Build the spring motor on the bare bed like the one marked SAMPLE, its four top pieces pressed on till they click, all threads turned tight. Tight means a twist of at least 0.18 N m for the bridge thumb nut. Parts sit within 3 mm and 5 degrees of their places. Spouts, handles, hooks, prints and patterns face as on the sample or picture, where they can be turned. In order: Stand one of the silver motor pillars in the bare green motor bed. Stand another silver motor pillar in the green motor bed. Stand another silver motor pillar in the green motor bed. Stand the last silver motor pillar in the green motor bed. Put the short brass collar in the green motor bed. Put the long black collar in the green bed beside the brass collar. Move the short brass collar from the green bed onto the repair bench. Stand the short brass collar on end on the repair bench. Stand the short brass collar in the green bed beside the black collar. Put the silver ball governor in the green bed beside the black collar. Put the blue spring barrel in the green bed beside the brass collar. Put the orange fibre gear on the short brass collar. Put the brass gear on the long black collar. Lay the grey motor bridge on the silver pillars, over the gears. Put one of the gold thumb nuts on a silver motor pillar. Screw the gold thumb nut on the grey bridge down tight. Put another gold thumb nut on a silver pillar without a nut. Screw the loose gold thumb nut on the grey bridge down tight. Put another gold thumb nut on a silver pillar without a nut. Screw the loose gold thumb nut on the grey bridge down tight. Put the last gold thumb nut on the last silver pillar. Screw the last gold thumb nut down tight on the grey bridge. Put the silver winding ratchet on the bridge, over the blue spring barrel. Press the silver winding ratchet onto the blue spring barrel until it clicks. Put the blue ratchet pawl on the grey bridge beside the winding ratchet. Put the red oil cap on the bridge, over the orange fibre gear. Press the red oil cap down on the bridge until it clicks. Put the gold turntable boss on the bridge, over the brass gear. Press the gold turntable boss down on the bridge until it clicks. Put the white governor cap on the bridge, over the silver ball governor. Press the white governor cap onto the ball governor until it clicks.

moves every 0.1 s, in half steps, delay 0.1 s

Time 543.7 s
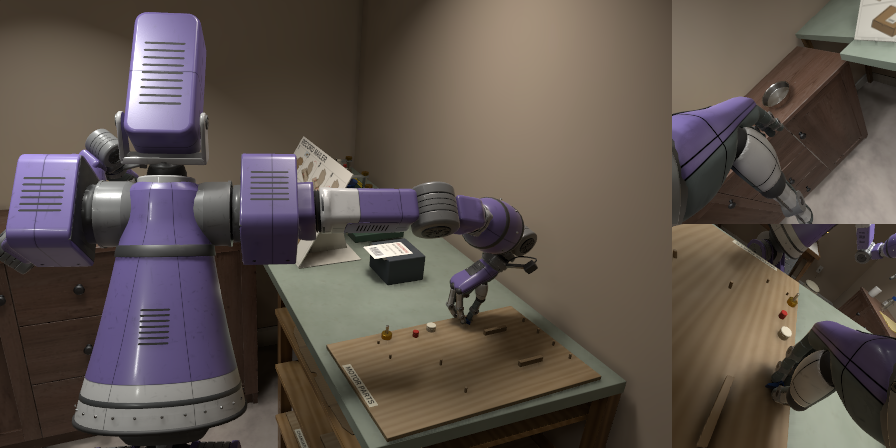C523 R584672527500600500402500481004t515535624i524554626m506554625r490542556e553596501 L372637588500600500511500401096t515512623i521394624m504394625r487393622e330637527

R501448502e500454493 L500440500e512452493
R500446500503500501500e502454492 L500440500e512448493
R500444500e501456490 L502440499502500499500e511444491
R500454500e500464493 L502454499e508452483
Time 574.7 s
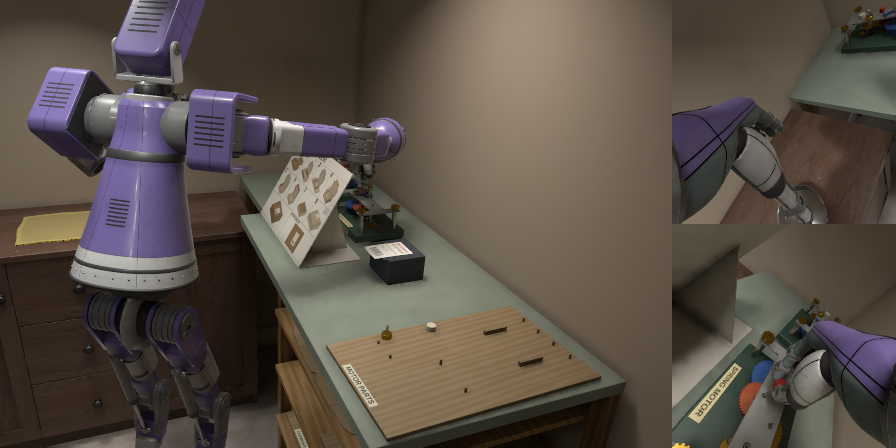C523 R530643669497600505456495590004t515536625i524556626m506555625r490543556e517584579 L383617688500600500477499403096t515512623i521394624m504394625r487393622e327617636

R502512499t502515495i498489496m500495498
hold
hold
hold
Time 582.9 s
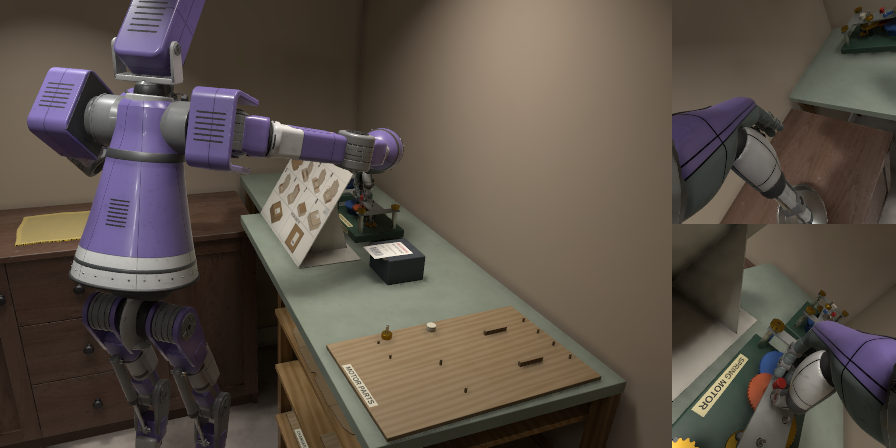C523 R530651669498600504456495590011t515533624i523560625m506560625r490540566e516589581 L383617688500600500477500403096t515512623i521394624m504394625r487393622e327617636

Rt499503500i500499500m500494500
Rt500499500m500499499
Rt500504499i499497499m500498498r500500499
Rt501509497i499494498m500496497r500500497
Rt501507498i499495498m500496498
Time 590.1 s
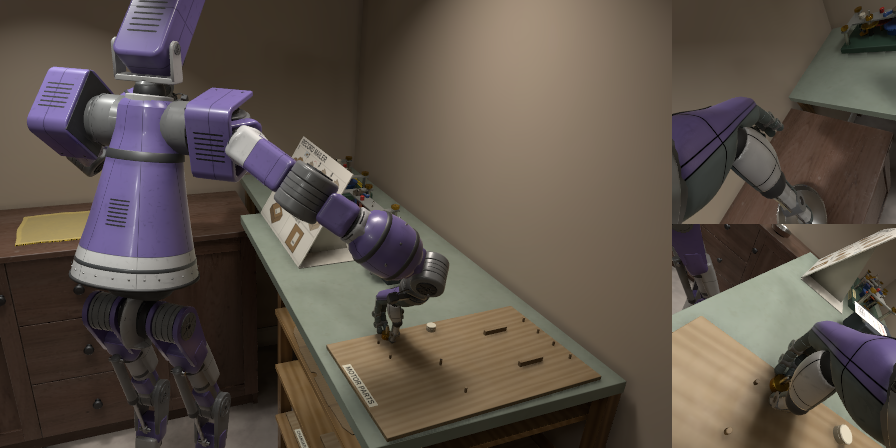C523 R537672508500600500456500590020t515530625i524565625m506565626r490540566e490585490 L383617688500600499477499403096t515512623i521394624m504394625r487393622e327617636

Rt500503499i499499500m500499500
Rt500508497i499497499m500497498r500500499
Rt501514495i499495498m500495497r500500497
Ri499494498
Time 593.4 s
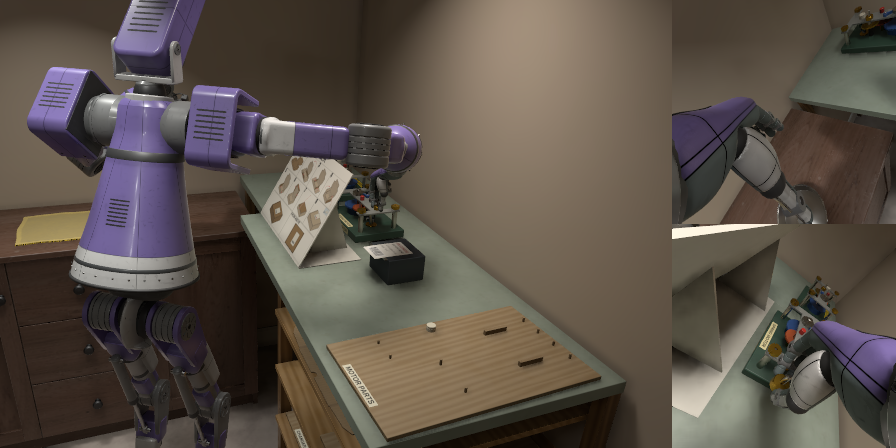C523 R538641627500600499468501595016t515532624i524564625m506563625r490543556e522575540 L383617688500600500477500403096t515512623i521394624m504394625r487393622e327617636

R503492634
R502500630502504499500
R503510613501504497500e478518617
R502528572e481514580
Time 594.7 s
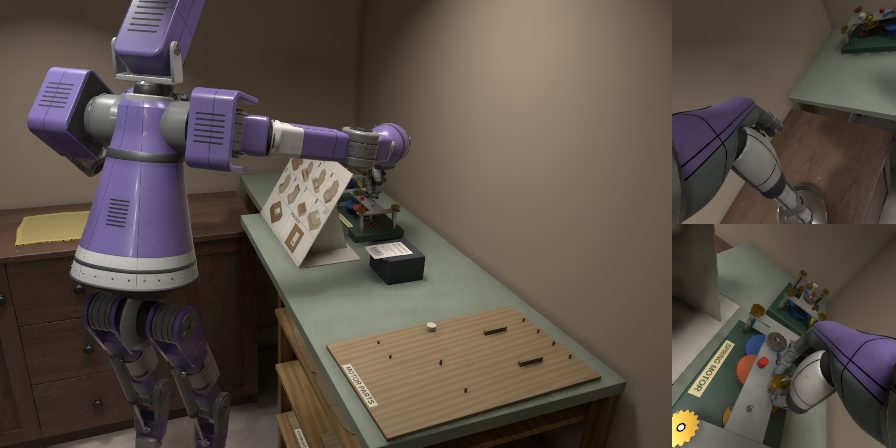C523 R538647664500600500472500596015t515532624i524564625m506563625r490543556e518586576 L383617688500600500477499403096t515512623i521394624m504394625r487393622e327617636

R501510497499500506500
R501512497499500506500
R502512499i498492497
R500512500
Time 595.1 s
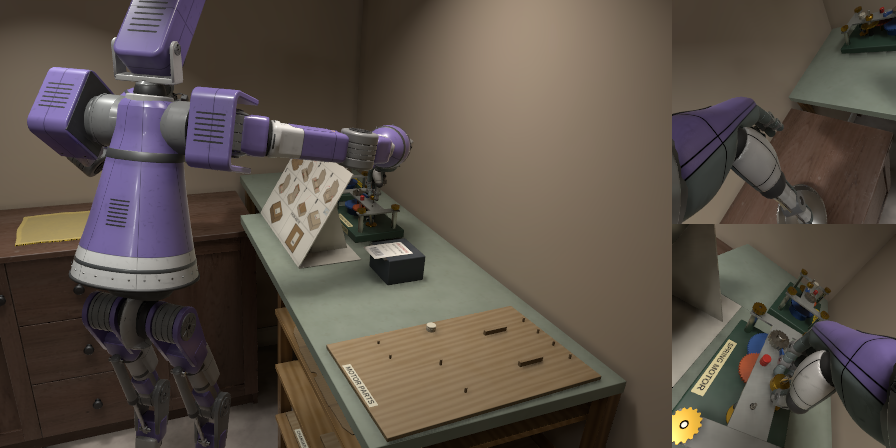C523 R538648664498600499472500596015t515532624i524564625m506563625r490543556e517587577 L383617688500600499477499403096t515512623i521394624m504394625r487393622e327617636

R500512500
R500512500
R500514500
R500498500
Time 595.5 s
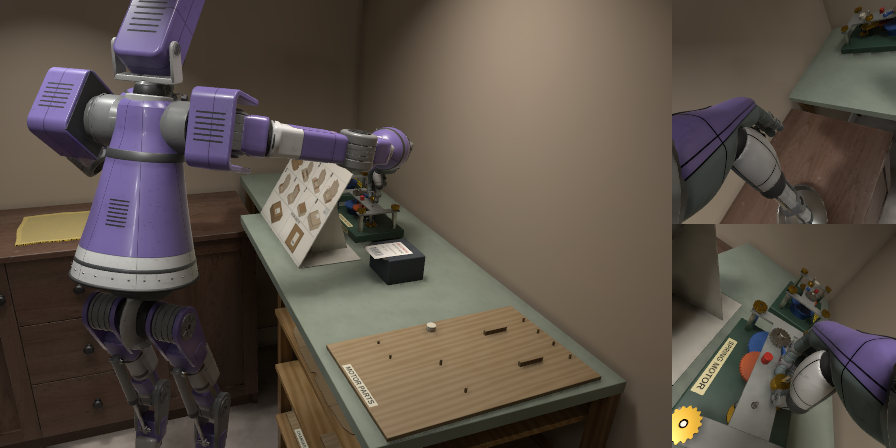C523 R539650664497600500472499596015t515532624i524563625m506562625r490543556e517588578 L383617688500600500477500403096t515512623i521394624m504394625r487393622e327617636

hold
hold
hold
hold
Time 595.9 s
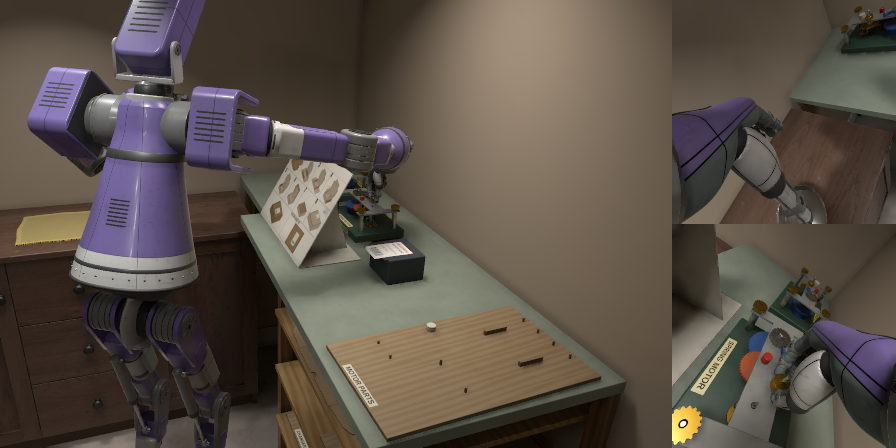C523 R539650664497600499472500596015t515532624i524563625m506562625r490543556e517588578 L383617688500600499477499403096t515512623i521394624m504394625r487393622e327617636

hold
R500500500499500498500
R500500500498500497500
R498498501
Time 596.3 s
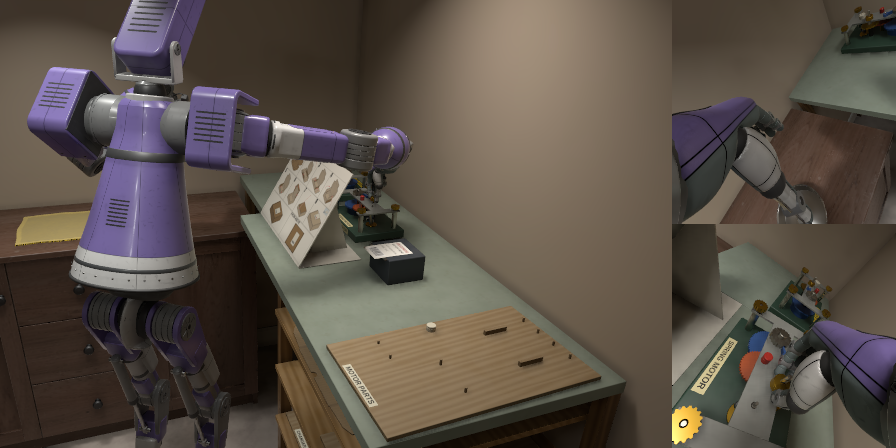C523 R539650664498600499472501596015t515532624i524563625m506562625r490543556e517588578 L383617688500600500477499403096t515512623i521394624m504394625r487393622e327617636

R498498501499500498500
R498500501
R500506500
R499510498
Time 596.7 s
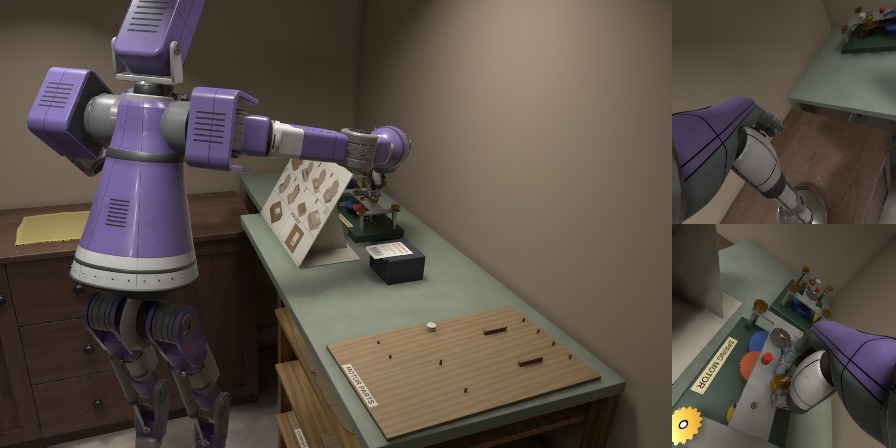C523 R538650664499600498472502596015t515532624i524563625m506562625r490543556e517588578 L383617688500600500477499403096t515512623i521394624m504394625r487393622e327617636

R499512498
R499512498
hold
R500504500
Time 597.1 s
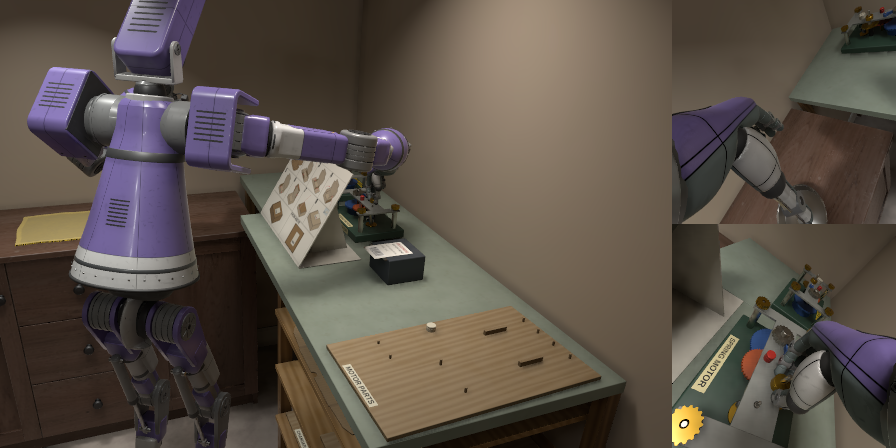C523 R538652664499600498472501596015t515532624i524563625m506562625r490543556e517589578 L383617688500600499477499403096t515512623i521394624m504394625r487393622e327617636

R500500500
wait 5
Rt501507498i499496499m500497499
Rt500501500i500499500m500499500
Rt500499500i500501500m500501500
Rt500499500i500502500m500502500
Rt500498500i500502500m500502500
Ri500502500m500502500
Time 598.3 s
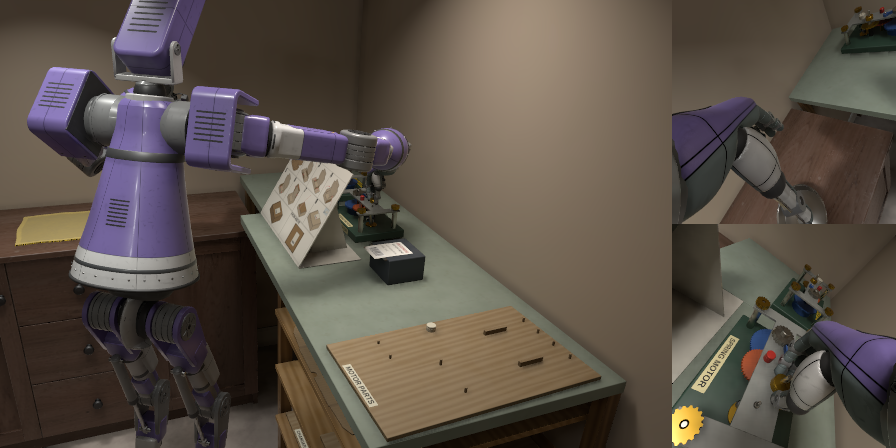C523 R538652664499600498472502596018t514530624i524565625m506563625r490543556e517589578 L383617688500600500477499403096t515512623i521394624m504394625r487393622e327617636

Rm500502500
Ri500499500
R500496500i500498500
R500486500
R502478499503500501500t500498500r500499502
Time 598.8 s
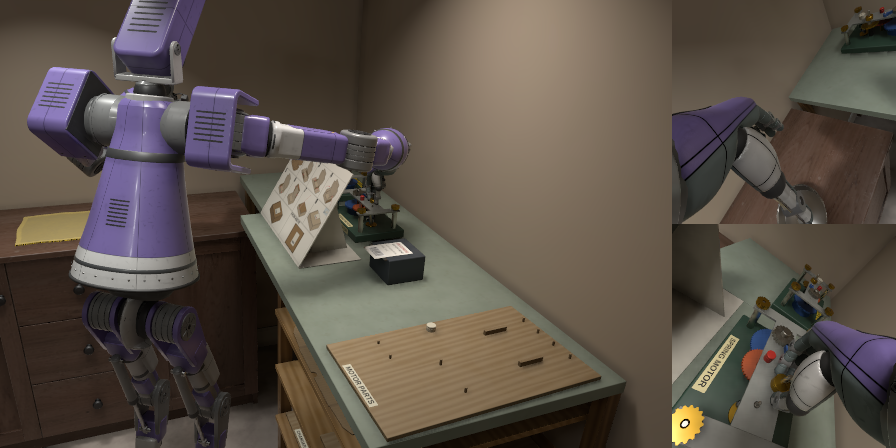C523 R538651664499600498472502596021t514529624i524565625m506566625r490543556e517589578 L383617688500600499477499403096t515512623i521394624m504394625r487393622e327617636

R501480497508500502500
R499486498510500501500t501505500i500496500m500495500r500498510
R501492497507500500500t501505500
R499496498t501505500i500496500
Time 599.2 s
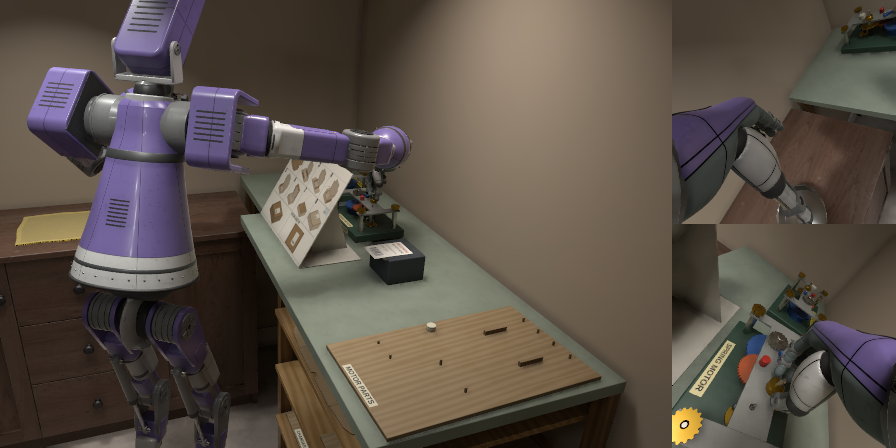C523 R538647664499600503472497596018t514530624i524563625m506564625r490540562e518587575 L383617688500600500477499403096t515512623i521394624m504394625r487393622e327617636

Rt500505500i500496500m500495500
Rt500504500i500496500m500495500
Rt500504500i500496500m500495500
Rt500504500i500496500m500495500
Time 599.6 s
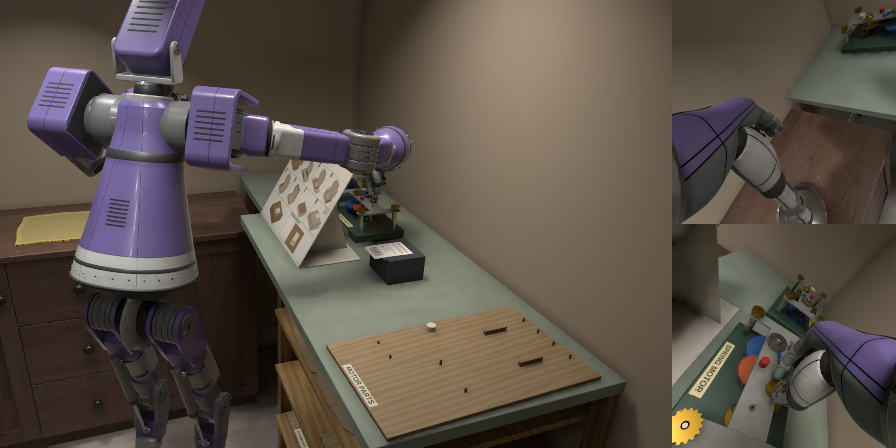C523 R538647664499600504472496596007t515536624i524558625m506558625r490540566e518587574 L383617688500600499477499403096t515512623i521394624m504394625r487393622e327617636

R500502500t500504500i500496500m500495500
R500508500t500505500i500495500m500495500
R500512500t500505500i500495500
R500516500t500503499i499499499m500499499
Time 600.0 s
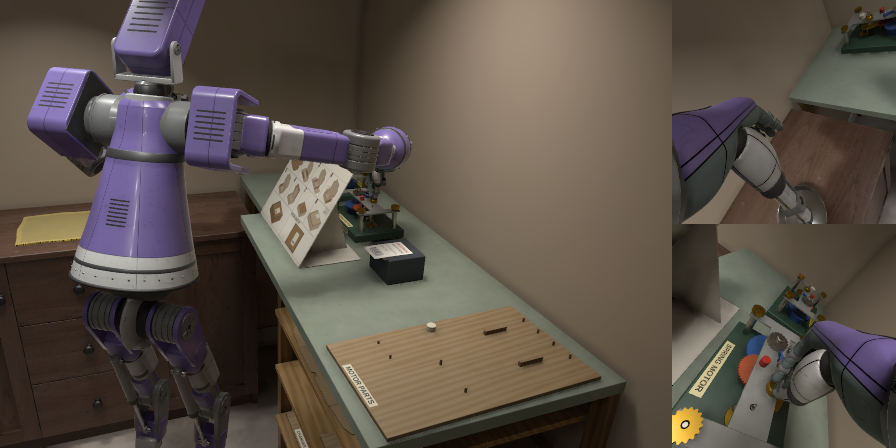C523 R538648664499600504472496596000t515540625i524554626m506552626r490540566e518588574 L383617688500600500477499403096t515512623i521394624m504394625r487393622e327617636

R500518500t501506497i499499498m500498498r500500497
R500524500i499499499
R500528500t501509497i499496499m500496499r500500497
R502532499t501509498r500500497
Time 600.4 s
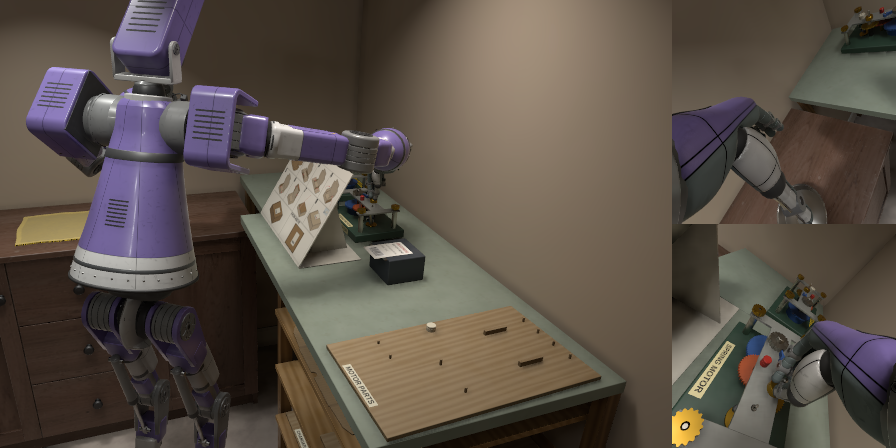C523 R538649664498600505472495596000t514540624i524553625m506551624r490540563e518588575 L382617688500600500477500403096t515512623i521394624m504394625r487393622e327617636

R502534499
Rr500500497
hold
Rr500501497
hold
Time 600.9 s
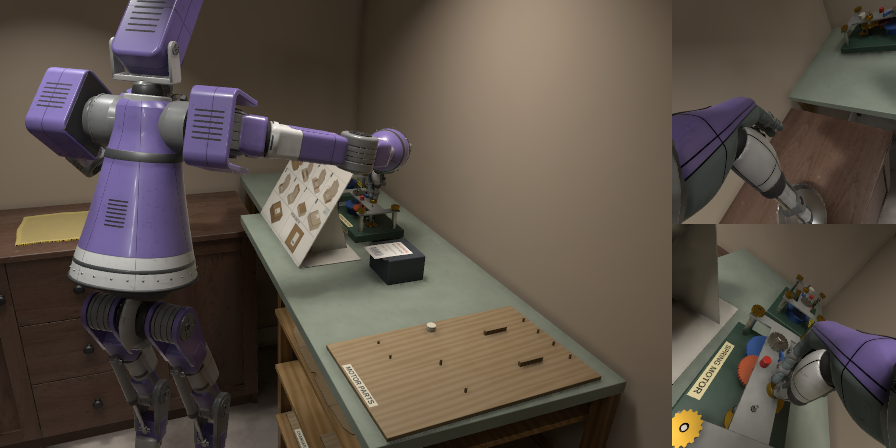C523 R538649664498600505472494596000t514539625i524552625m506549624r490541560e518589575 L382617687500600499477499403096t515512623i521394624m504394625r487393622e327617636

R502530499
R502518499
R502506499
R502496499
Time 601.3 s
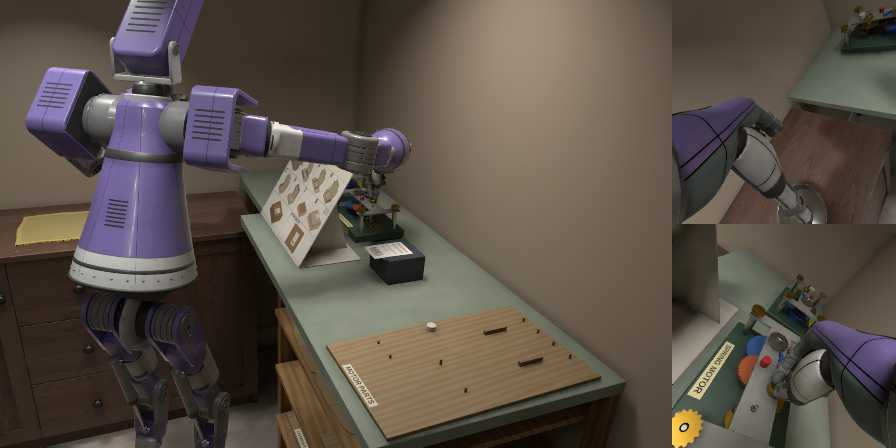C523 R538649664498600505472495596000t514539625i524552625m506550624r490541558e518589575 L382617687500600499477499403096t515512623i521394624m504394625r487393622e327617636

R500488500
Rr500501499
Rr500501500
hold
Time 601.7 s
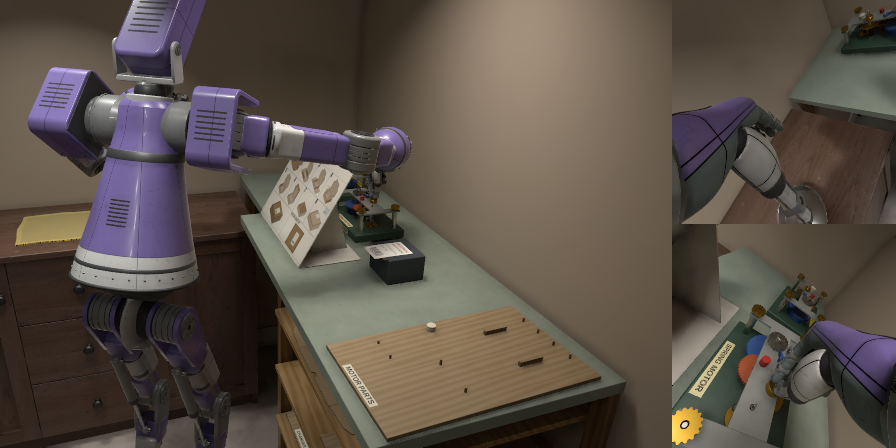C523 R538648664499600503472496596000t515541624i524553625m506548624r490542558e518588574 L383617688500600500477500403096t515512623i521394624m504394625r487393622e327617636

hold
R498496504503502501500t501509497i499496499
Rt502514495i498493498m500496498r500500499
R498496504503502501500
R498494504503500501500t502515494
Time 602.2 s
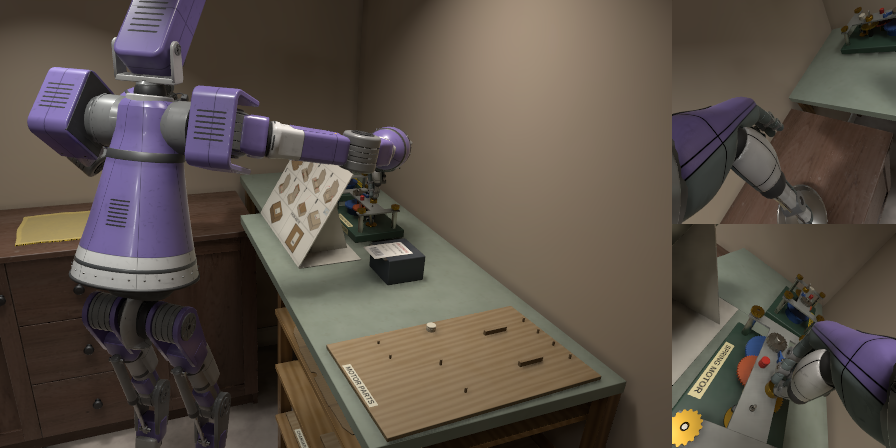C523 R538647664499600504473495596000t514541624i524552625m506548624r490542558e518588574 L383617688500600500477500403096t515512623i521394624m504394625r487393622e327617636

Rr500501499
R498492504
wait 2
R498500501500500500500
hold
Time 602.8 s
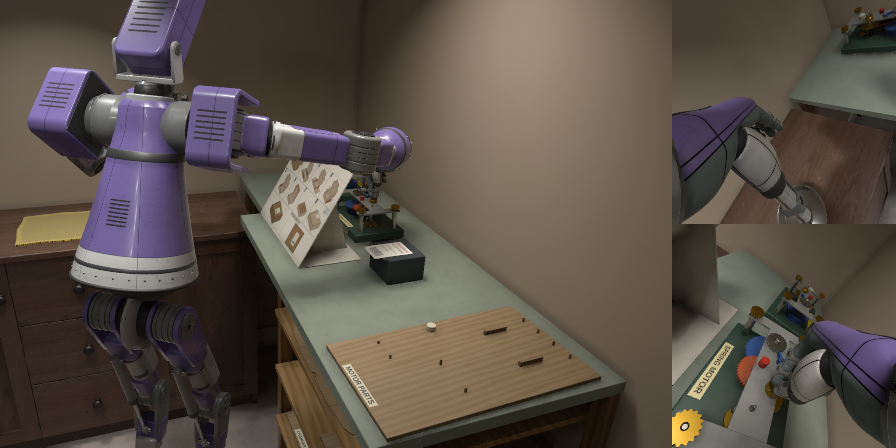C523 R538647664498600505473495596000t515541624i523551625m506548624r490543556e519588573 L383617688500600500477500403096t515512623i521394624m504394625r487393622e327617636

R498498501
hold
R500500500
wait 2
Rt502513494m499497498
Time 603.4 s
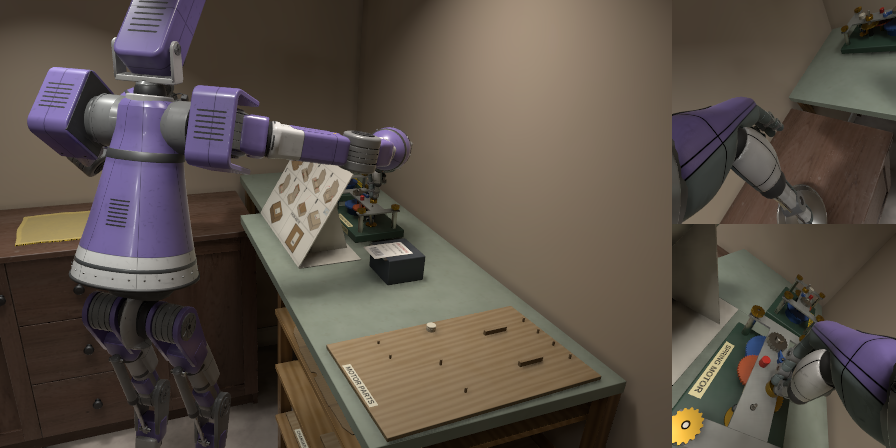C523 R538648663498600505473495596000t515543624i523550625m506548624r490543556e518588573 L383617688500600500477499403096t515512623i521394624m504394625r487393622e327617636

R500500500
hold
Rm499498499
Rt502511495
Ri500497498
Rt501508496i500499499m500499499
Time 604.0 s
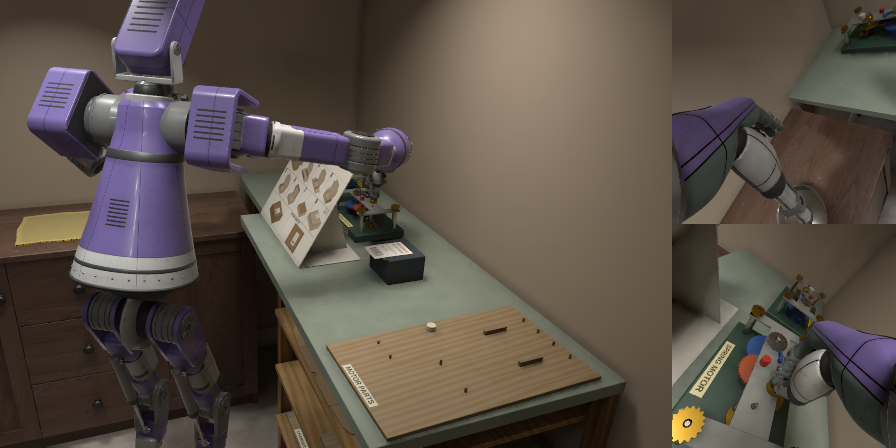C523 R538648663498600505473495596000t516544623i523549624m505548624r490543556e519588573 L383617688500600500477500403096t515512623i521394624m504394625r487393622e327617636

Rt500499498i501505501m500505501r500498503
Rt499488500i502512502m500513502r500497507
Rt498484501i503515502m500516503r500499507
Ri502513501m501512501r500499506
Rt500494501i500506500m501505500r500499504
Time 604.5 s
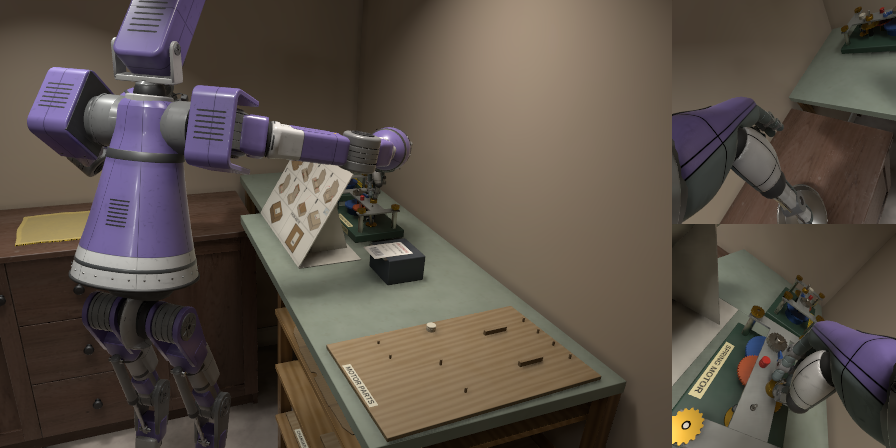C523 R538647664498600505473495596009t515535622i525559626m505559625r490541562e518588573 L383617688500600500477500403096t515512623i521394624m504394625r487393622e327617636

R500488500t500495501i499505500m501505500
R499462498502500499500t501496501i499504500m501505500
R502444480502504499500i499503500
R509448438500508500500
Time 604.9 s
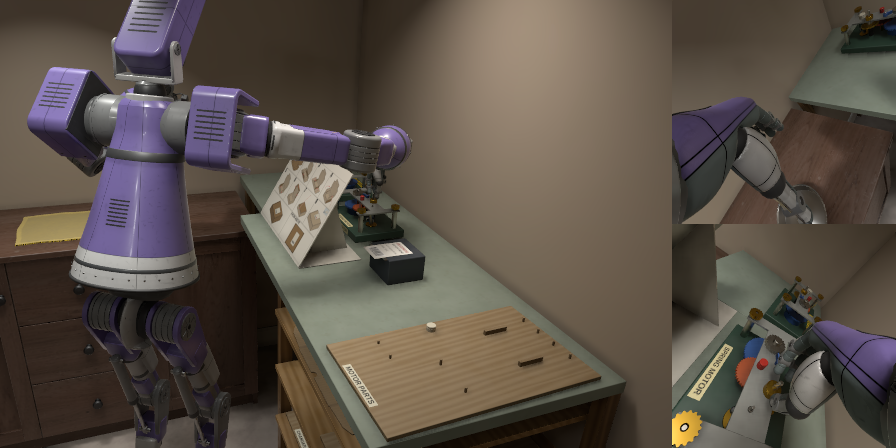C523 R538644664499600505473494596026t514526624i525567626m506567626r490540566e519587572 L383617688500600499477499403096t515512623i521394624m504394625r487393622e327617636

R517468401498514501500
R520494375498516501500m500499500
R520510368499518503500t500501500
R521516365499518503500i499499500
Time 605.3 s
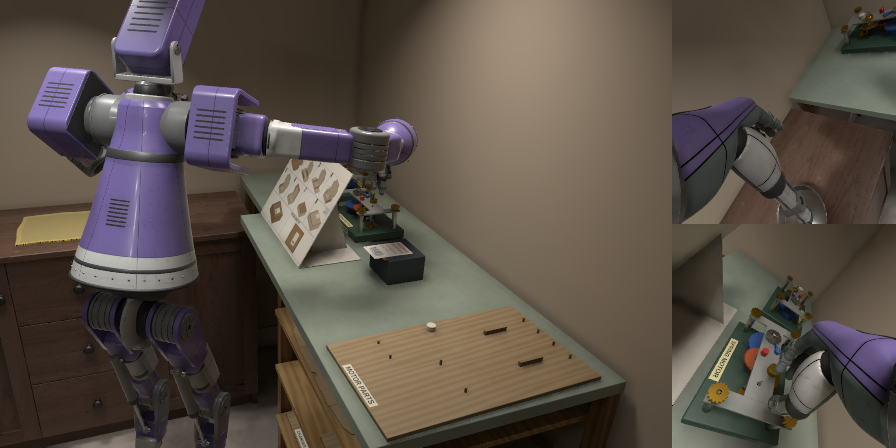C523 R541637646499600505481495598029t515525624i524568626m506569625r490540566e522580553 L383617688500600499477499403096t515512623i521394624m504394625r487393622e327617636

R521518363498518501500
R521518365498518501500e475452402
R522518364498518501500e468460405
R522516367498518501500
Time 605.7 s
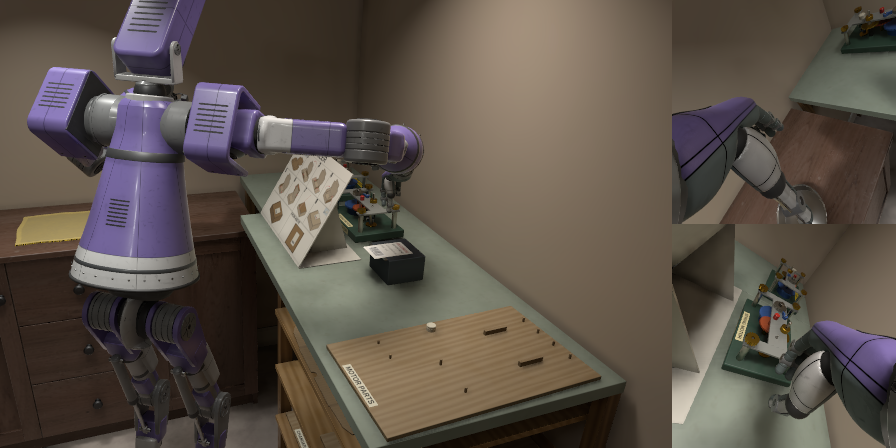C523 R545640622500600505492495600027t515525624i523568626m506568625r490540566e519570530 L383617688500600499477499403096t515512623i521394624m504394625r487393622e327617636

R522516367498518501500
R522518364498518501500
R522518364498518501500
R522516364497516499500
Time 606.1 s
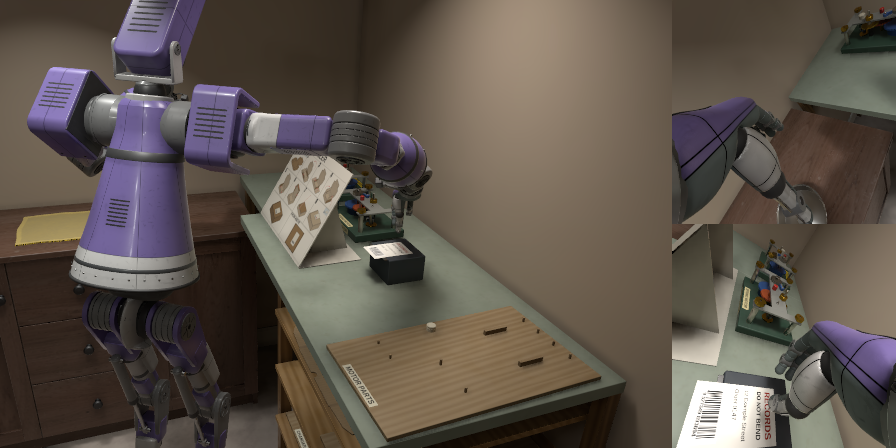C523 R549644595500600505506495600027t515525624i523568626m506568625r490540566e511564513 L383617688500600499477499403096t515512623i521394624m504394625r487393622e327617636

R522516367497516499500
R523516366498518501500
R520516368497518502500
R522516367498518501500
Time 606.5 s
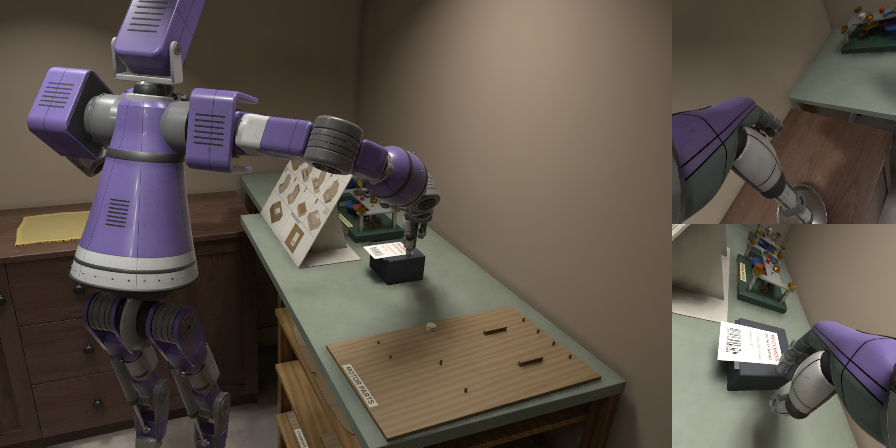C523 R554647567501600504518496598027t515525624i523568626m506568625r490540566e501566499 L383617688500600499477499403096t515512623i521394624m504394625r487393622e327617636

R522518364498518501500e461520463
R523518369498518501500
R521520374497518499500
R519528383497516499500
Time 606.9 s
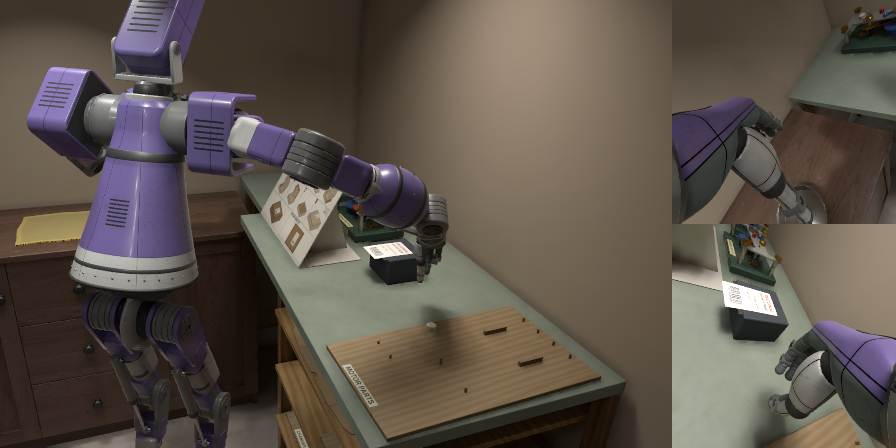C523 R559651536500600503532497595027t515525624i523568626m506568625r490540566e493570491 L383617688500600500477500403096t515512623i521394624m504394625r487393622e327617636

R515538409497512499500
R508544453
R504538483
R502520499498502501500
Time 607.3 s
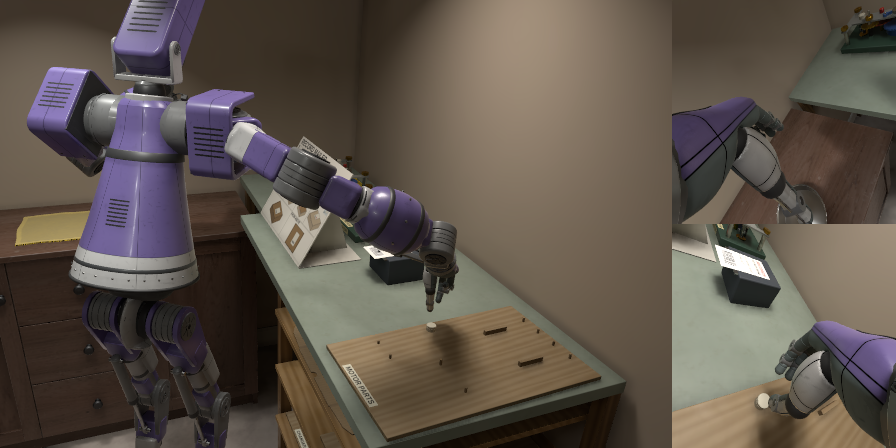C523 R562658517501600502540498592027t515525624i523568626m506568625r490540566e490578489 L383617688500600499477499403096t515512623i521394624m504394625r487393622e327617636

hold
hold
R501514497
R502530496499500498500
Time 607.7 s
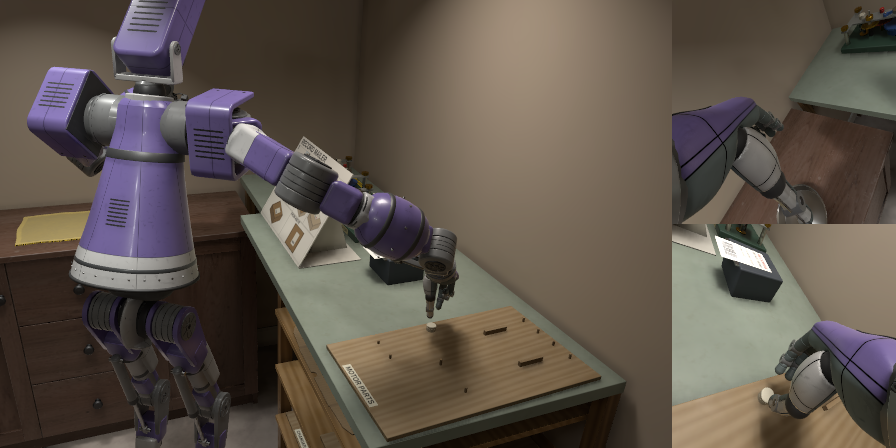C523 R562661517500600501541499591027t515525624i523568626m506568625r490540566e490580489 L383617688500600499477499403096t515512623i521394624m504394625r487393622e327617636

R502540496e501538506
R502540499e500542507
R502536499e500538507
R500530500
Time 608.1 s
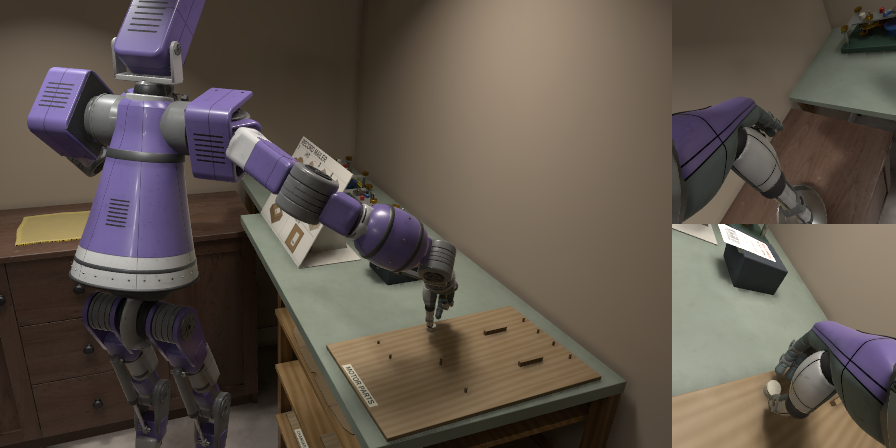C523 R562668516501600501541499591027t515525624i523568626m506568625r490540566e491587490 L383617688500600499477499403096t515512623i521394624m504394625r487393622e327617636

R500516500
hold
R500500500
Rt500504500i500493500m500495500
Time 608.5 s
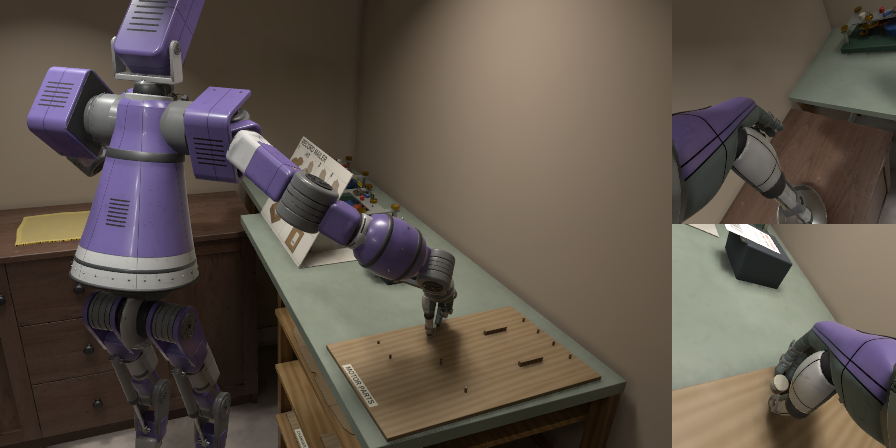C523 R562672516501600501541499591027t515525624i523568626m506568625r490540566e491590491 L383617688500600499477499403096t515512623i521394624m504394625r487393622e327617636

hold
Rt500504500i500493499m500495500
Rt500504500i500493499m500495500
Rt500499500i500498500m500495500
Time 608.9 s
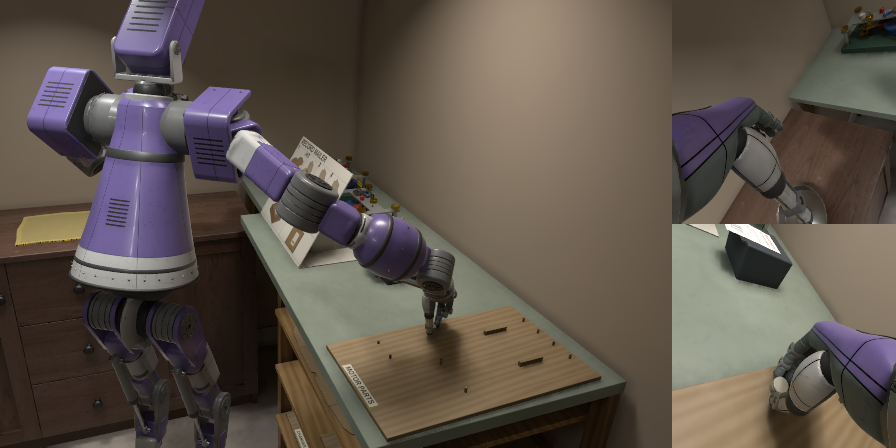C523 R562672516501600501541499591018t515529624i523561626m506563626r490540566e491590491 L383617688500600499477499403096t515512623i521394624m504394625r487393622e327617636

Ri500499500m500494500
Rt500502499i500498499m500499499
Rt501509498i500495498m500499498r500500499
Rt501514497i499494498m500497498r500500497
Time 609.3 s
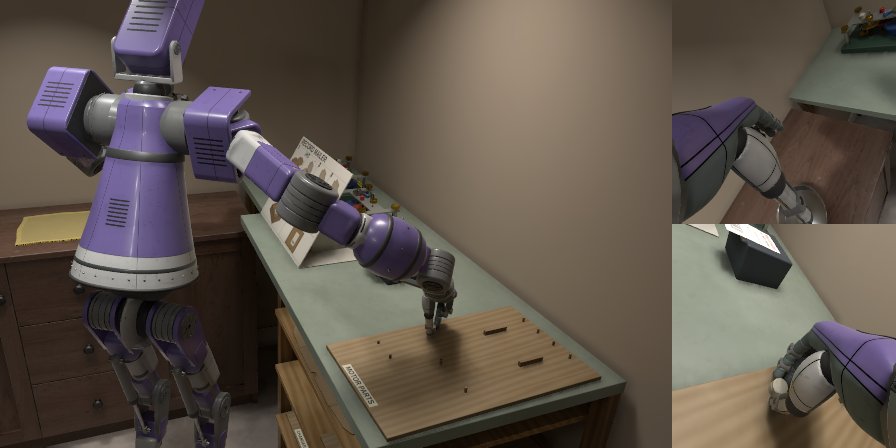C523 R562672516501600501541499591017t515527624i524560626m506559626r490540566e491590491 L383617688500600500477499403096t515512623i521394624m504394625r487393622e327617636

hold
Rr500500497
Ri499493498m500495498r500500497
hold
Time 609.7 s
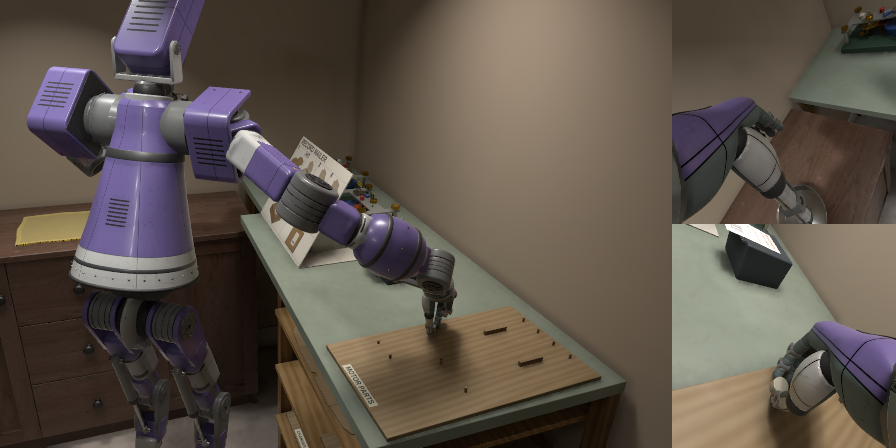C523 R562672516501600501541499591014t515530624i524560626m506560625r490540562e491590491 L383617688500600500477499403096t515512623i521394624m504394625r487393622e327617636

Rr500500497
Rr500501497
R500488500t501512497
R500464500i498492498r500501498
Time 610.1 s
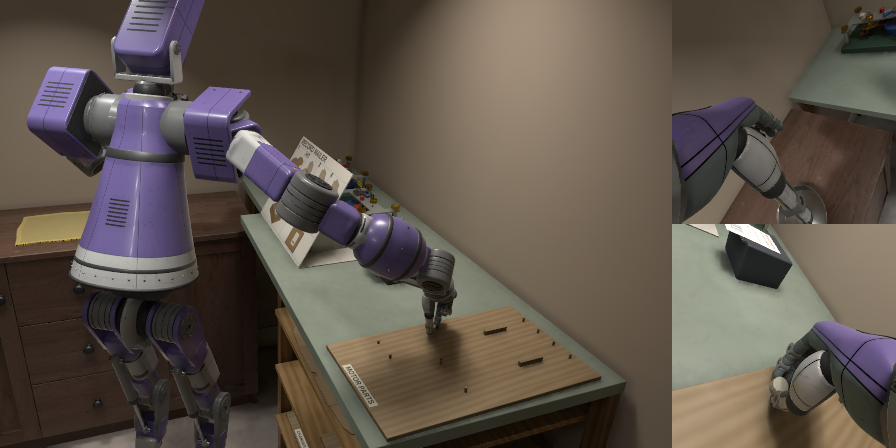C523 R562672516501600501541499591014t515530624i524559626m507559625r490541559e491590491 L383617688500600499477499403096t515512623i521394624m504394625r487393622e327617636

R502446522500490500500m499494498r500501498
R504440563500470500500t502513496i498492497
R507446604500454500500r500501499
R508454624500444500500t502514496r500501499e561474550
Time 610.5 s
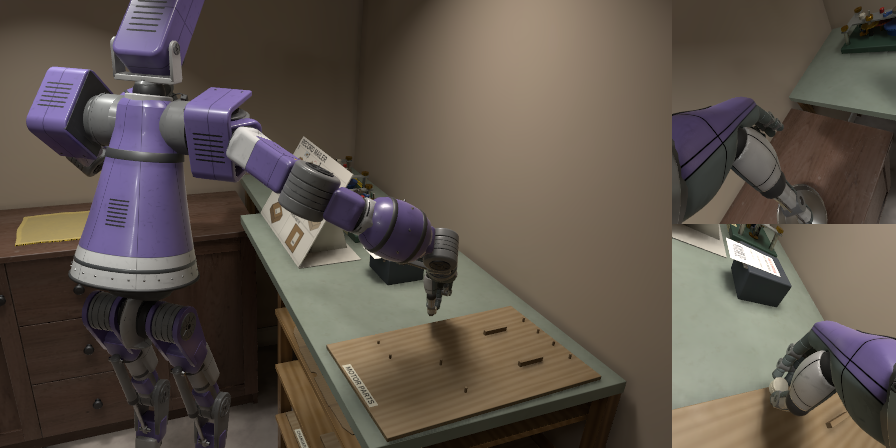C523 R563663521501600501533499595014t515530624i524559626m506559625r490542557e492584491 L382617688500600500477500403096t515512623i521394624m504394625r487393622e327617636

R508460631500440500500r500501499e566482562
R506460637500438500500m500495497
R509458637501438502500t502514496i498491497
R509460637498438501500m500494497
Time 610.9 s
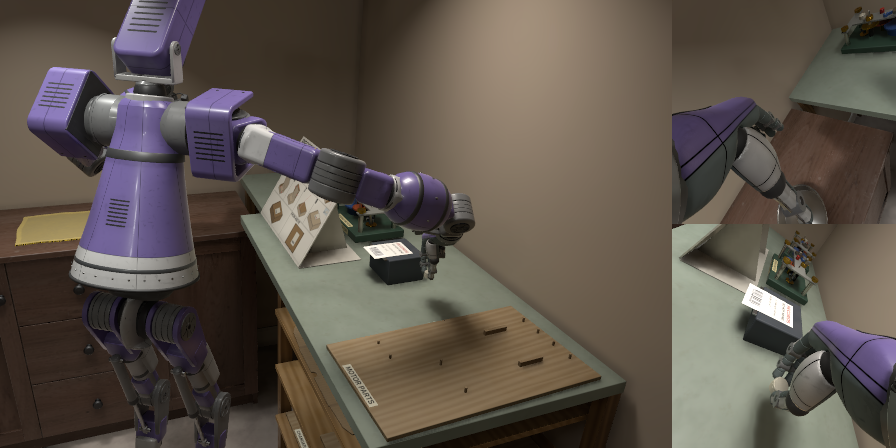C523 R564654548501600501492499600014t515530624i524559626m506559625r490543556e504581503 L383617688500600500477500403096t515512623i521394624m504394625r487393622e327617636

R508462629500440500500
R506468613500448500500
R504474591500458500500
R503482562500472500500
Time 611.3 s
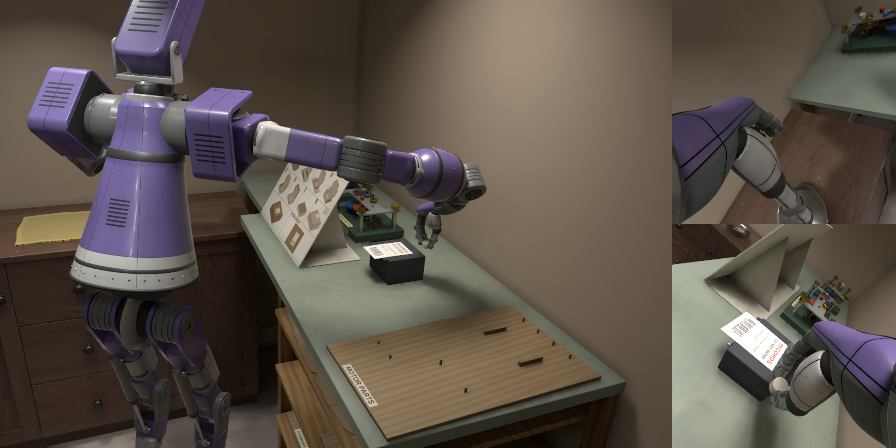C523 R566645576500600501448499586014t515530624i524559626m506559625r490543556e517579525 L383617688500600500477499403096t515512623i521394624m504394625r487393622e327617636

R503490531500486500500
hold
hold
hold
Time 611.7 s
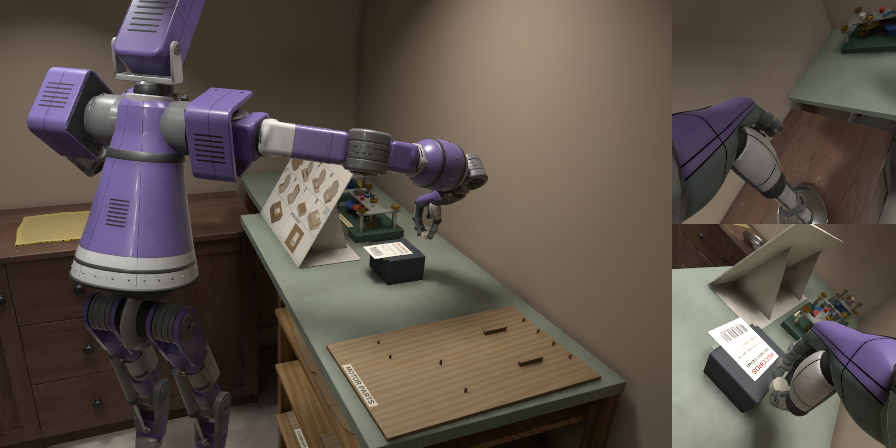C523 R566643583500600501440499580014t515530624i524559626m506559625r490543556e521577535 L383617688500600500477499403096t515512623i521394624m504394625r487393622e327617636

hold
B500500504
B500500515
B500501530
Rm500495498 B501502546
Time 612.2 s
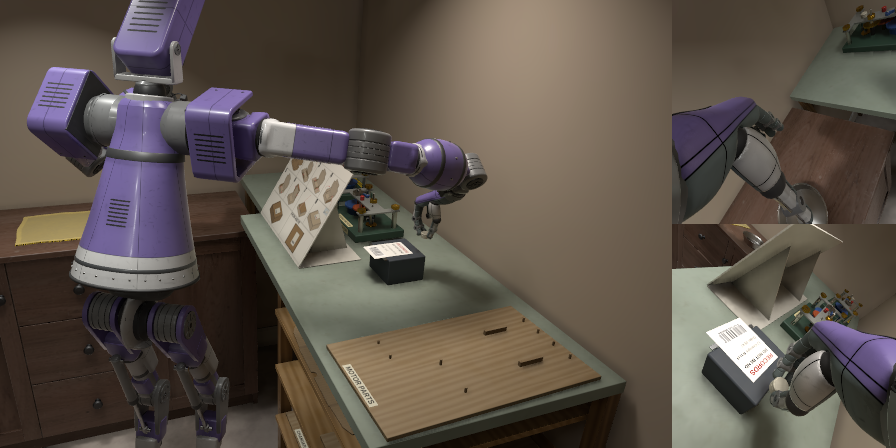C523 R566643585500600501439499580014t515530624i524559626m506559625r490543556e521577537 L381617688500600500478499402096t515512623i521394624m504394625r487393622e326617635

B501502559
B501502569
B501503573
B501503575
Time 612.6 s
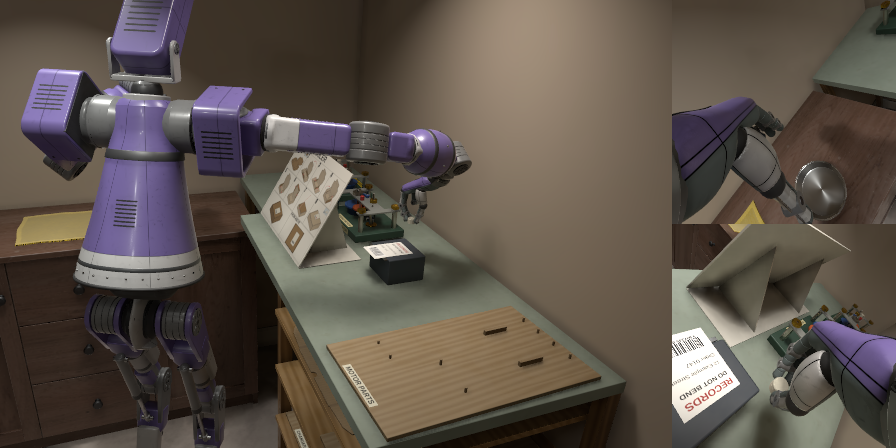C523 R559643612500600501428499569014t515530624i524559626m506559625r490543556e522577557 L360617684500600499493499400096t515512623i521394624m504394625r487393622e314617624

B501502572
B501502564
B501502554
B501501540
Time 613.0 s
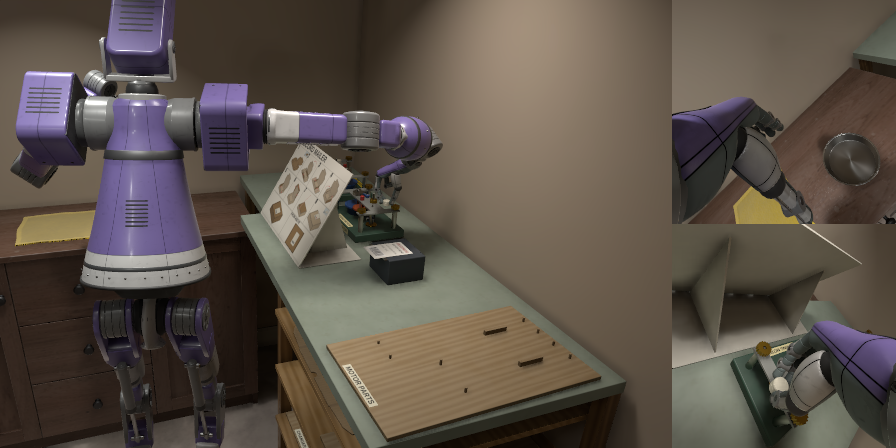C523 R545643641500600501416499555014t515530624i524559626m506559625r490543556e518577583 L337617676500600500512500401096t515512623i521394624m504394625r487393622e301617606

B500501524
hold
hold
hold
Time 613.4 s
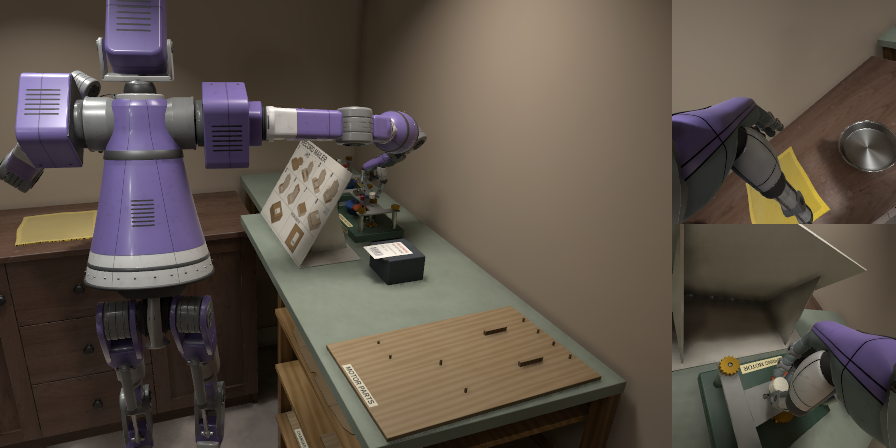C523 R536644656499600500411499546014t515530624i524559626m506559625r490543556e515577593 L324617670500600499522499402096t515512623i521394624m504394625r487393622e297617599

hold
hold
hold
hold
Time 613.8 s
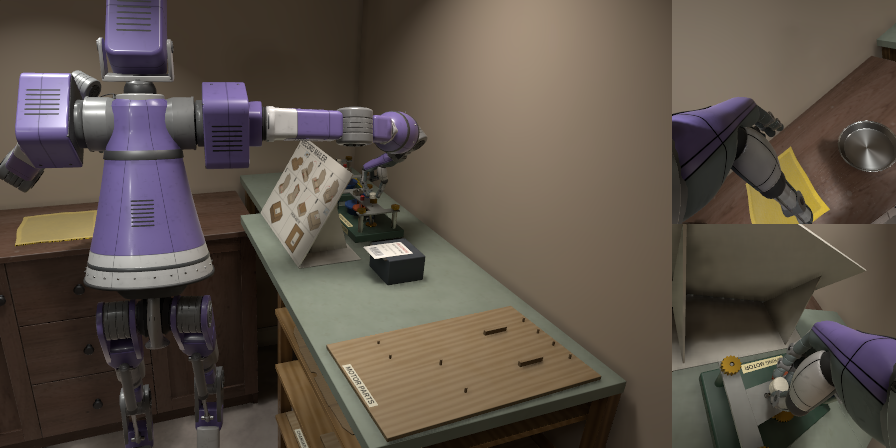C523 R536643655499600501411499546014t515530624i524559626m506559625r490543556e516577593 L325617670500600499521499402096t515512623i521394624m504394625r487393622e297617599

R504510500
R507516500
R507516500
R503512501
